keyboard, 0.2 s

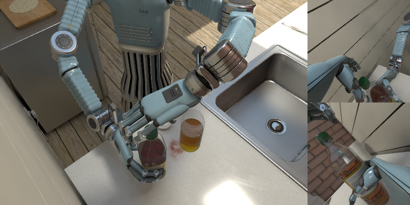R -11 779 373, 99 14 9, 10 0 -100, 83, tips 17 38 128, 25 137 128, 6 138 128, -11 139 123, -27 142 106. L -23 572 361, 0 100 1, 95 0 32, 101, tips 17 -32 127, 25 -150 128, 6 -150 127, -11 -151 122, -27 -149 107. Camera 867, -2 80 60, 100 3 0

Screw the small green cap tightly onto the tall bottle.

R> z15 thumb 0 -7 1 index 0 15 0 middle 0 15 0 ring 0 13 0 little 0 10 0 L> r20 x3 thumb 0 1 -1 index 0 2 -1 middle 0 2 0 ring 0 2 0
